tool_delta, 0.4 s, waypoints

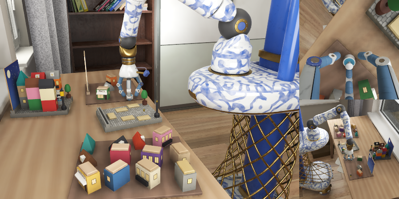R -93 422 1119, 0 100 1, -85 1 -52, 49, tips 0 -32 147, 28 17 146, -28 16 147. Base. Camera 447, 0 37 93, 100 1 0

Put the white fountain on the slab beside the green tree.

R500500500500500500478t500510500i491494500m510494500 B500500500
